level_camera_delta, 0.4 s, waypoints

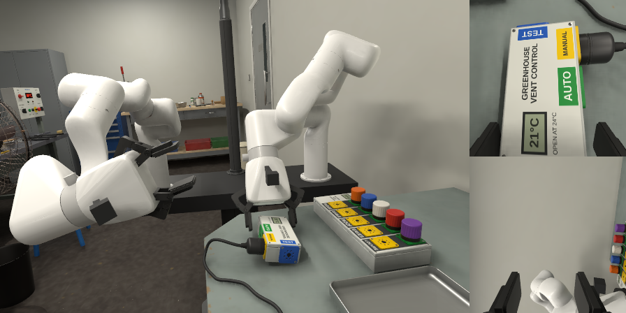R -105 118 424, 95 -31 -1, 31 95 3, 56. L 62 307 569, 2 83 -56, -100 -1 -5, 89. Camera 337, -2 25 97, 100 7 0

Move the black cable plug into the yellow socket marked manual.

R500500500 L500462518500500500500
